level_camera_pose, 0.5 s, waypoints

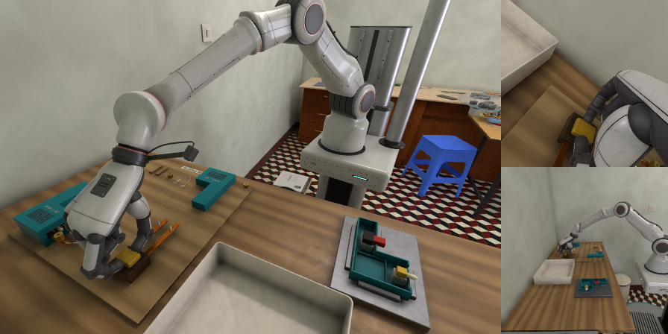R -242 399 306, -2 100 -3, -40 -3 -91, 12, tips 25 43 155, 25 88 156, 9 64 89, -14 61 80, -31 59 73. Base. Camera 433, 0 51 86, 100 0 0
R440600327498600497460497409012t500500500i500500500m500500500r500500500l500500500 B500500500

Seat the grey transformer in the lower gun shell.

R451584316498600499443498418000t503524488i504477487l501500501
